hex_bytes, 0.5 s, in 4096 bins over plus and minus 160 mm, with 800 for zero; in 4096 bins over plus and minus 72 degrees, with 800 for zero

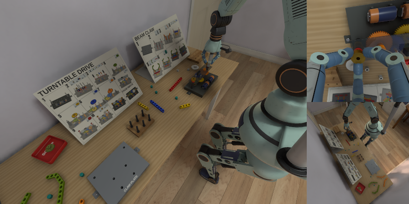R 306 536 754, 0 100 1, -98 0 -21, 20, tips 0 -17 146, 16 9 147, -16 10 146. Base. Camera 1355, -5 76 65, 100 6 0

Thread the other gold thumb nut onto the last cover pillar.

7FA7FB8018037FFE34F65800800800800800800800800800800800800
